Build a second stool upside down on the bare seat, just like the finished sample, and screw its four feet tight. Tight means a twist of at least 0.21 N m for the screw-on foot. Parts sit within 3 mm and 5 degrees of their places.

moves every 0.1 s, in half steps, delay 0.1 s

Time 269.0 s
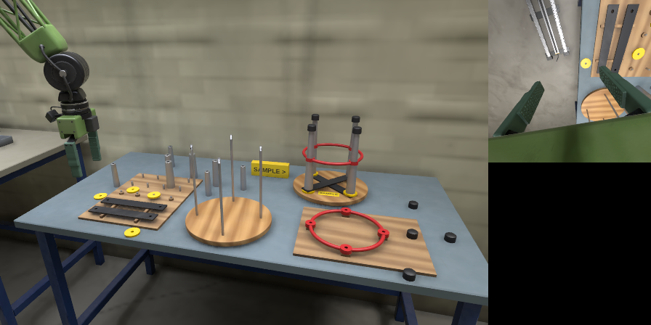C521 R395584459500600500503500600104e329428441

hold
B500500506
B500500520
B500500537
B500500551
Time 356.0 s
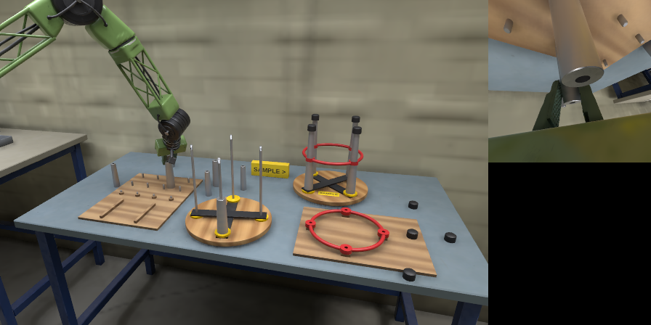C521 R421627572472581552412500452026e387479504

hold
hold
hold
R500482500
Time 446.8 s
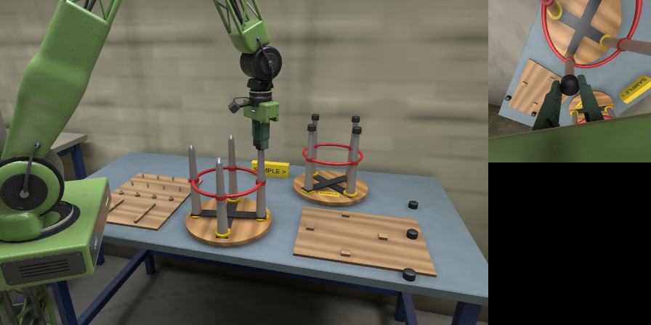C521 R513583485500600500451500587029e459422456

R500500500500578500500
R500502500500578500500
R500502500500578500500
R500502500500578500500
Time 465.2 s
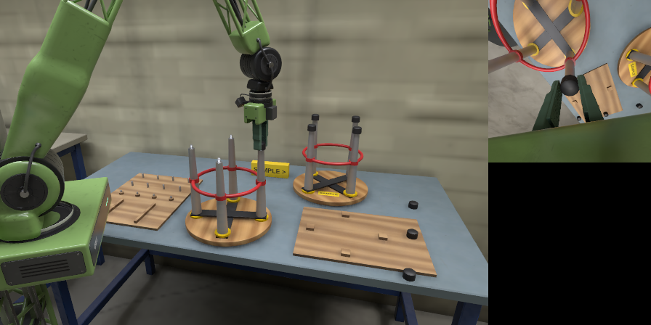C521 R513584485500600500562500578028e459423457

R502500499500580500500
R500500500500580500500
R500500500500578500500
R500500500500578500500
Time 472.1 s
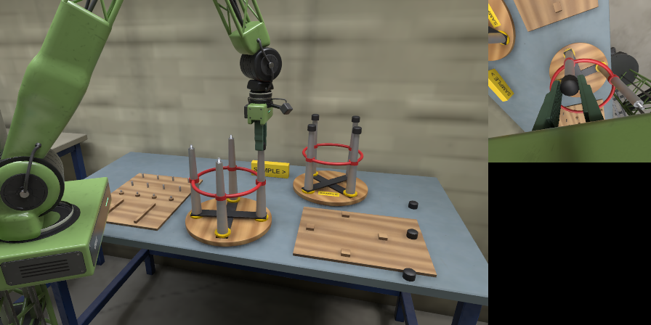C521 R513584485500600500457500410028e459423457

R500500500500580500500
R500500500500580500500
R500500500500578500500
R500500500500578500500
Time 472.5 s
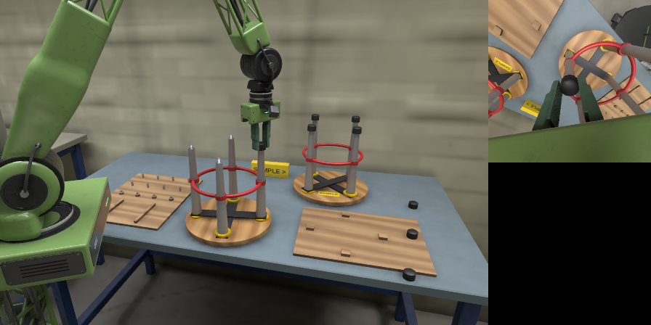C521 R513584485500600500413500451028e459423457

R500500500500578500500
R500500500500578500500
R500500500500578500500
R500500500500580500500
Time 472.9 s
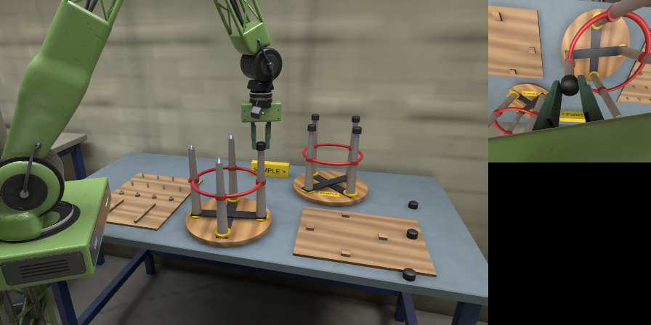C521 R513584485500600500400500502028e459423457

R500500500500580500500
R500500500500578500500
R500500500500578500500
R500500500500578500500
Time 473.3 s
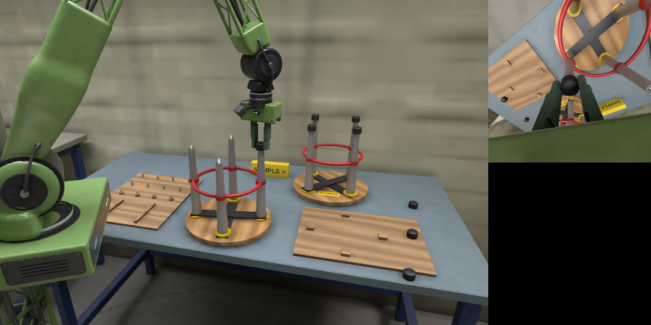C521 R513585485500600500424500565028e459423457

R500500500500578500500
R500500500500578500500
R500500500500578500500
R500500500500578500500
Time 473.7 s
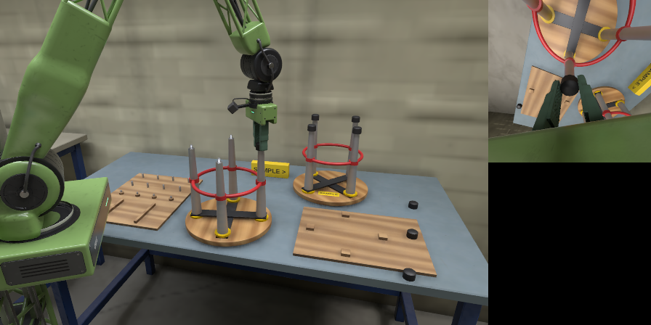C521 R513585485500600500474500597028e459423457

R500500500500580500500
R500500500500580500500
R500500500498578501500
R500500500498578501500
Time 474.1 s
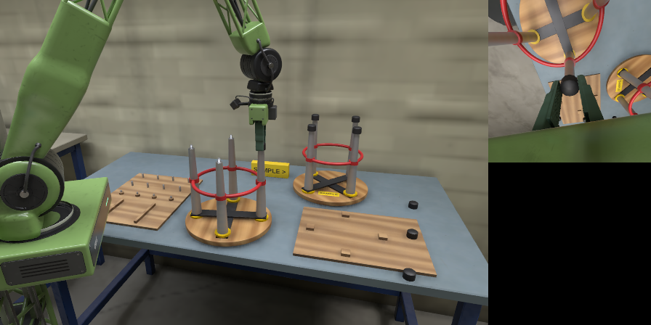C521 R513585485500600500528500596028e459423457

R500500500500578500500
R500500500500578500500
R500500500500578500500
R500500500500578500500
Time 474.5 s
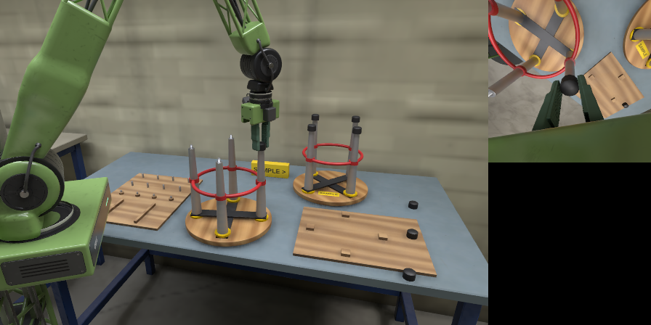C521 R513585485500600500577500563028e459423457

R500500500500580500500
R500500500500580500500
R500500500500578500500
R500500500500578500500
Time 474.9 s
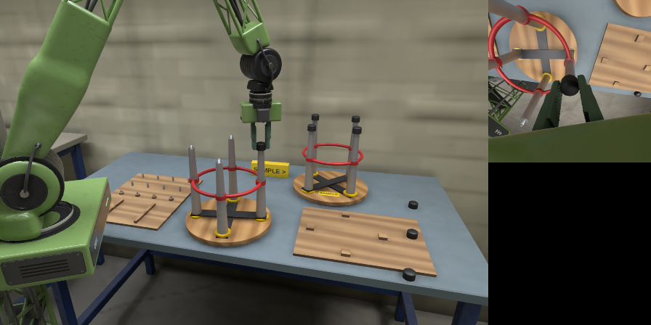C521 R513585485500600500600500507028e459423457

R500500500500578500500
R500500500500578500500
R500500500500578500500
R500500500500566500515
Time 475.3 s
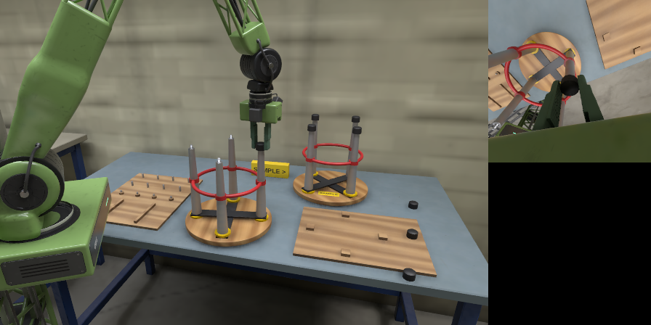C521 R513585485500600500586500449028e459423457

R500500500500536500510
hold
hold
R500500500500486500500
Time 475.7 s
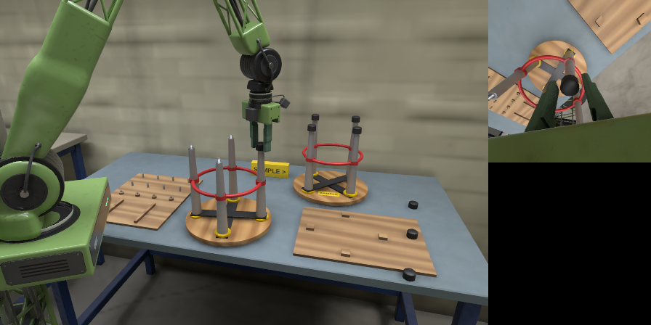C521 R513585485500600500566500425044e459423457

R500500500500456500500
R500500500500432500500
R500500500500422500500
R500500500500420500500
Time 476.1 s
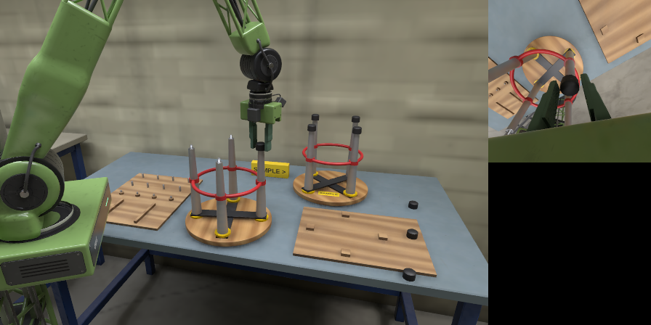C521 R513585485500600500589500455039e459423457

R500500500500422500500
R500500500500422500500
R500500500500422500500
R500500500500422500500
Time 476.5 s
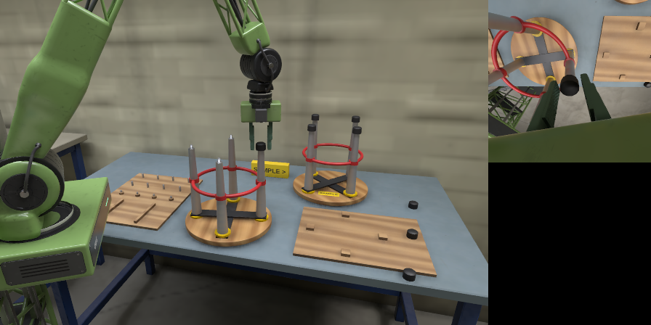C521 R513585485500600500600500507039e459423457

R500500500500422500500
R500500500500422500500
R499500498500422500500
R499500498500420500500
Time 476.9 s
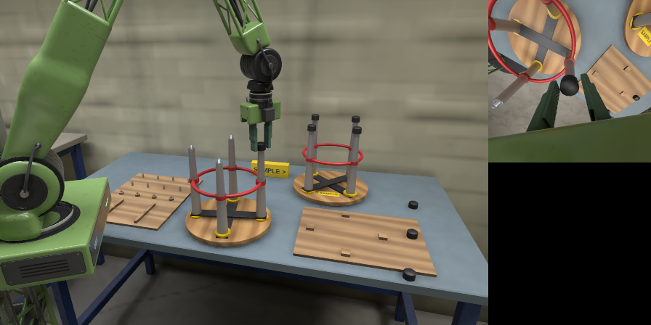C521 R513585485500600500578500563039e459423457

R500500500500420500500
R500500500500422500500
R500500500500422500500
R500500500500422500500
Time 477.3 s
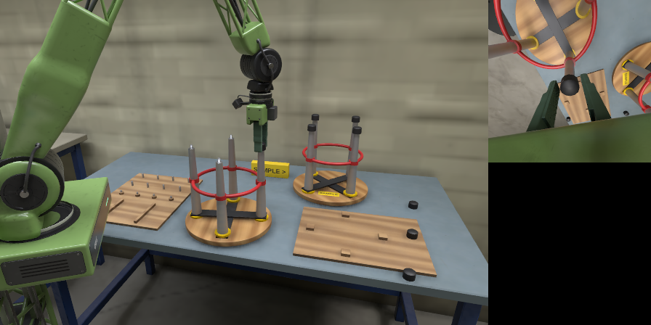C521 R513585485500600500520500598039e459423457

R500500500498422501500
R500500500498422501500
R500500500500422500500
R500500500500422500500
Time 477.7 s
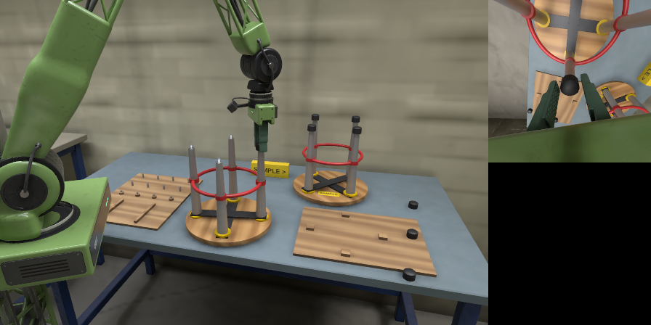C521 R513585485500600500468500595039e459423457

R500500500500422500500
R500500500500422500500
R500500500500422500500
R500500500500422500500
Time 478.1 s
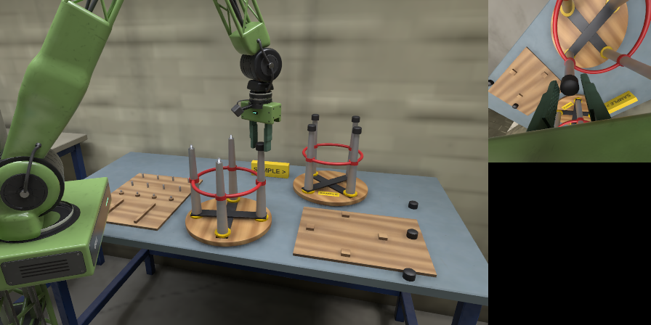C521 R513585485500600500419500559039e459423457

R500500500500422500500
R500500500500422500500
R500500500500420500500
R502500499500420500500
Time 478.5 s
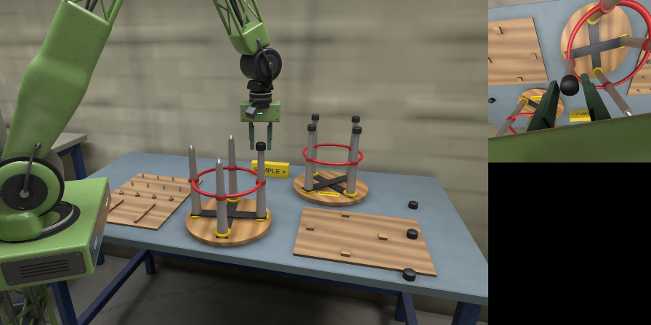C521 R513585485500600500400500495039e459423457

R500500500500422500500
R500500500500422500500
R500500500500422500500
R500500500500422500500
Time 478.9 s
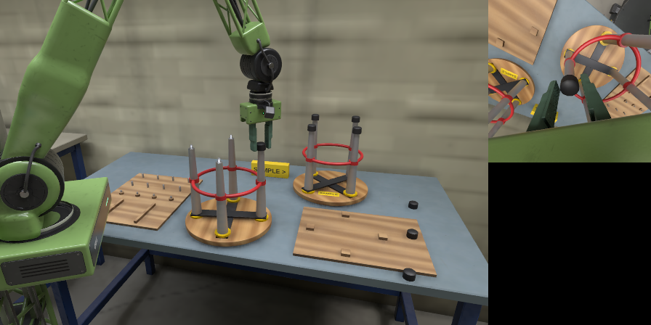C521 R513585485500600500417500444039e459423457

R500500500500422500500
R500500500500422500500
R500500500500422500500
R501500502500422500500
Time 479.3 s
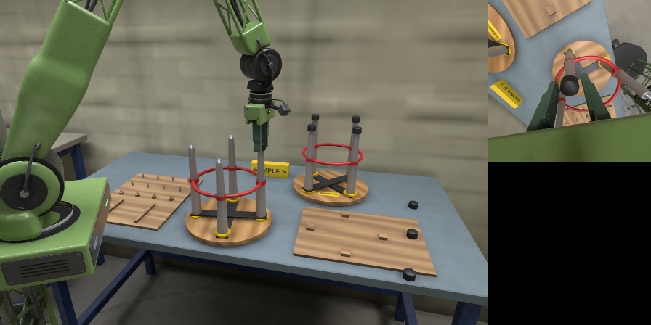C521 R513585485500600500463500407039e459423457

R500500500500422500500
R500500500500440500500
R500500500500472500500
hold
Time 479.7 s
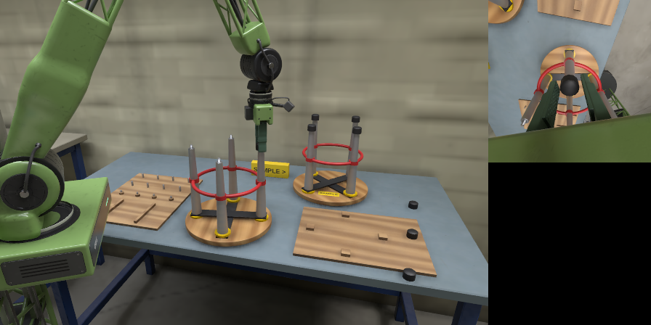C521 R513585485500600500520500402039e459423457

hold
R500500500500500500486
hold
hold
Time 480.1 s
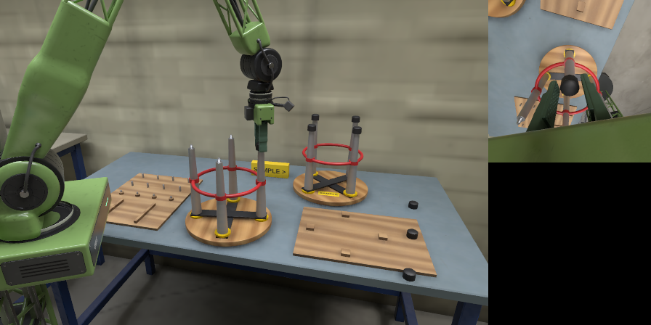C521 R513585485500600500521500402038e459423457

hold
hold
R500500500500500500493
R500500500500506500504
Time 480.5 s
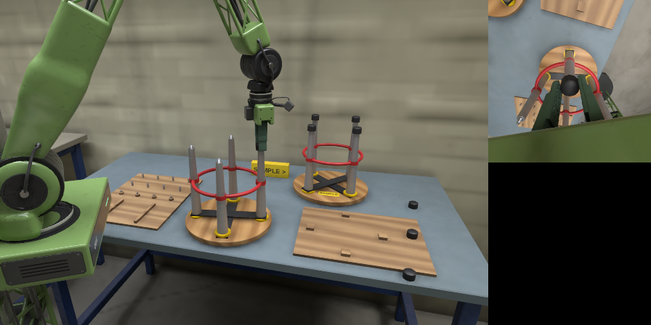C521 R513585485500600500521500402029e459423457

R500500500500534500500
R500500500500564500500
R500500500500576500500
R500500500500578500500
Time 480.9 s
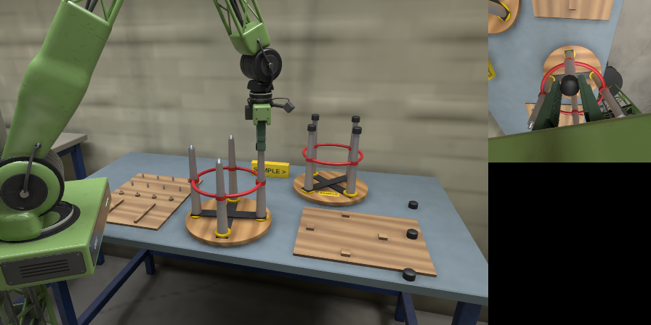C521 R513585485500600500487500401029e459423457

R500500500500578500500
R500500500500578500500
R500500500500578500500
R500500500500578500500
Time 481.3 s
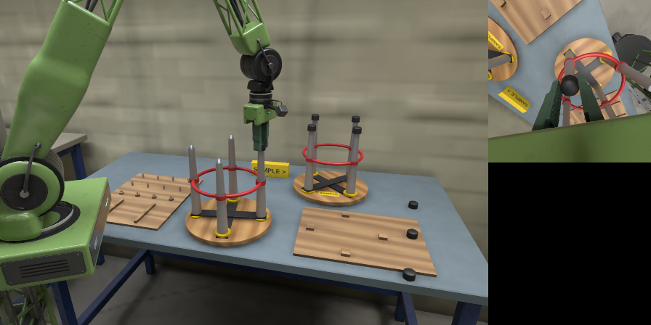C521 R513585485500600500439500421029e459423457

R500500500500578500500
R500500500500580500500
R500500500500580500500
R500500500500580500500
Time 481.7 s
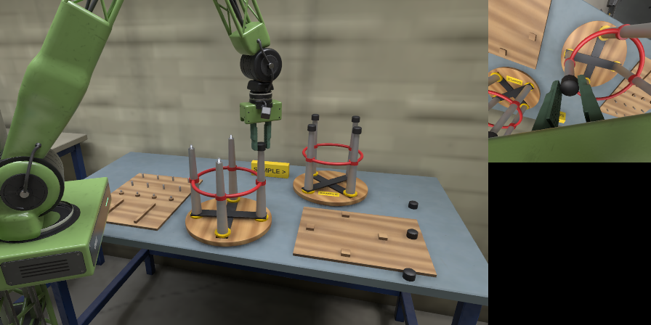C521 R513585485500600500405500470029e459423457

R500500500500580500500
R500500500500580500500
R500500500500582500500
R500500500500582500500
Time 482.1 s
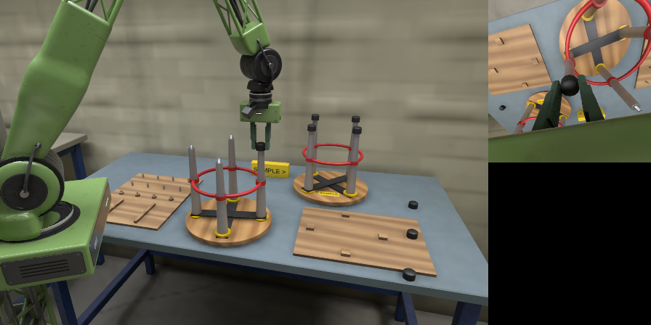C521 R513585485500600500405500531029e459423457

R500500500500580500500
R500500500500580500500
R500500500500576500500
R500500500500568500500
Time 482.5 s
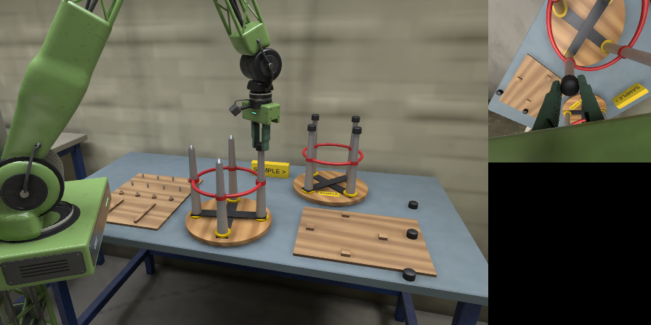C521 R513585485500600500441500581029e459423457

R500500500500562500500
R500500500500560500500
R500500500500560500500
R502500499500560500500
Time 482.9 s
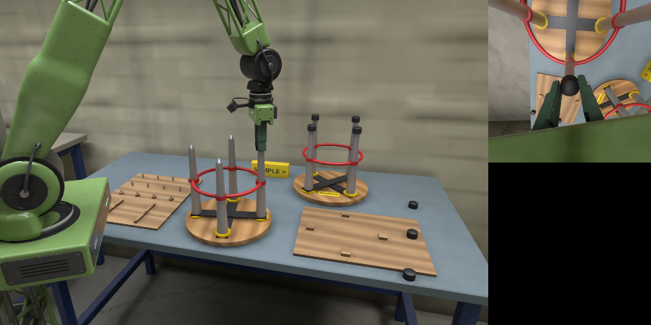C521 R513585485500600500486500599029e459423457

R502500499500560500500
R500500500500560500500
R500500500500560500500
R500500500500560500500
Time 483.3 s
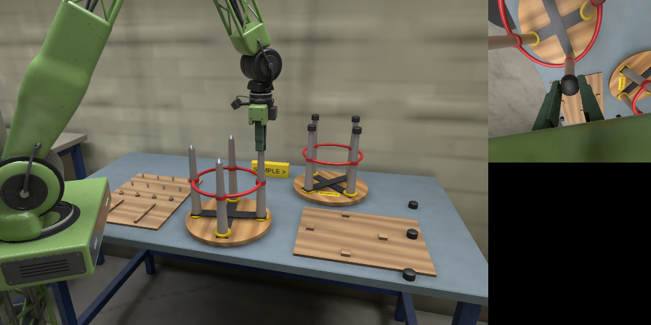C521 R513585485500600500530500595029e460423457

R500500500500548500500
hold
R500500500500506500500
hold
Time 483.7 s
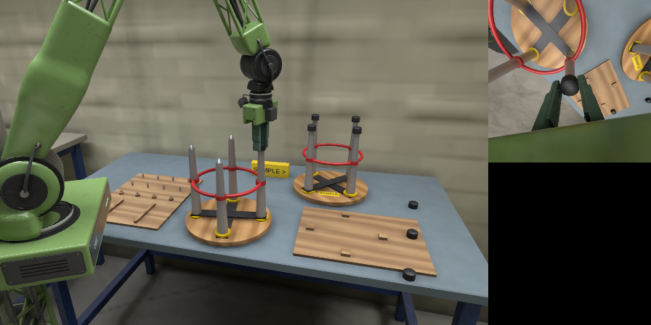C521 R513585485500600500559500581029e460423457

hold
R500500500500514500500
R500500500500530500500
R500500500500536500500
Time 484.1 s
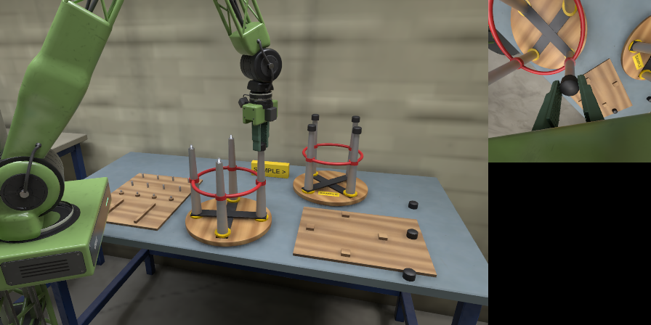C521 R513585485500600500562500578029e460423457

R500500500500534500500
R500500500500520500500
hold
hold
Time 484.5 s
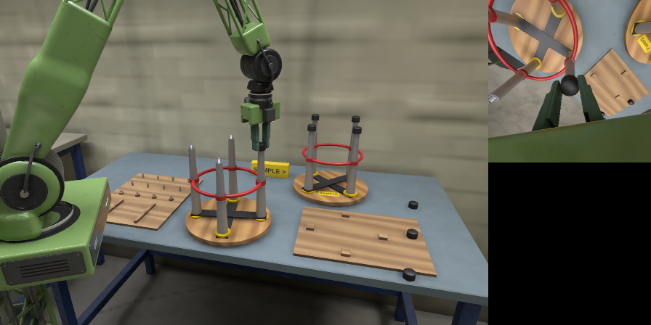C521 R513585485500600500578500563029e460423457

R500498500500502500514
R500498500500502500510
hold
hold
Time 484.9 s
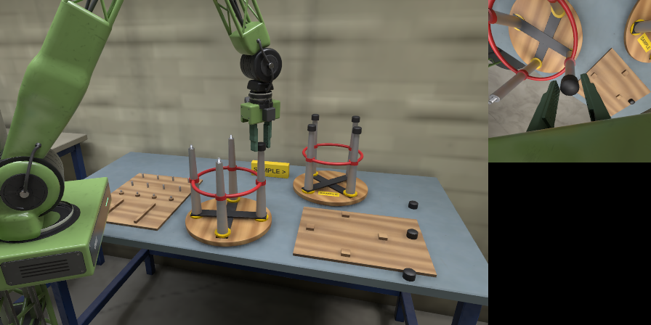C521 R513585485500600500578500562038e459423457

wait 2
R500502500500500500485
hold
R500500500
hold
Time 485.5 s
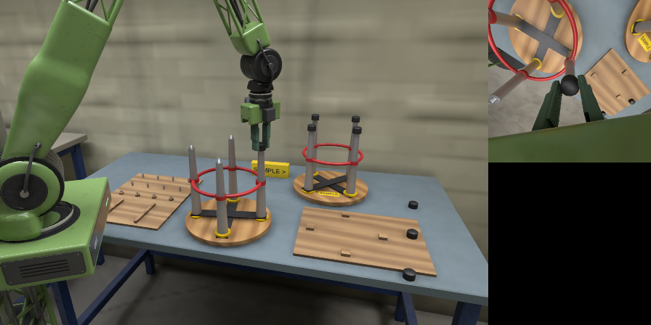C521 R513585485500600500578500562029e460423457

R500500500500512500500
R500500500500534500493
R500500500500550500500
R500500500500554500500
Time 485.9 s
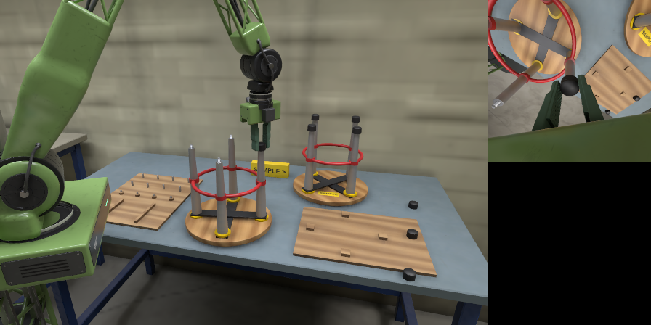C521 R513585485500600500585500553029e460423457

R500500500500556500500
R502500499500556500500
R501500498500542500500
R500500500500522500500
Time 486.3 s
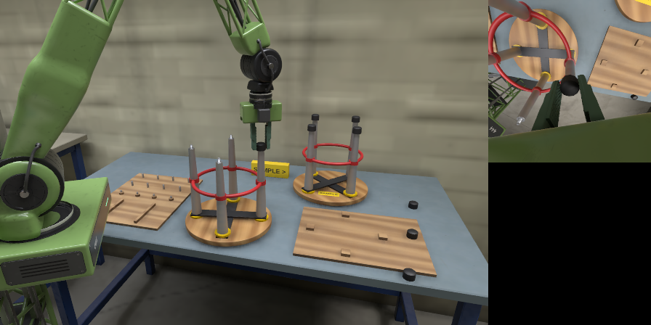C521 R513585485500600500599500515030e460423457

R500500500500506500490
hold
R500500500500500500500
hold
